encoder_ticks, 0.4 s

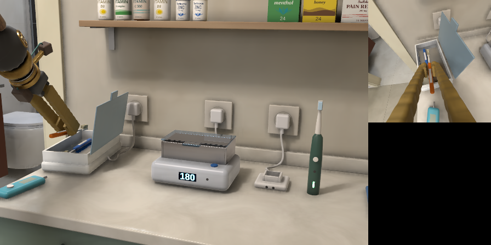R joints -46 22 120 -43 -11 -141, 635 689 125, 40 61 -68, 81 -59 -6, 11. Camera 582 -463 399, 31 92 -23, 95 -31 1
1524,2299,3409,1558,1918,449,11

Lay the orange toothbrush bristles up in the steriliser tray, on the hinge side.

1549,2365,3366,1598,1824,315,0
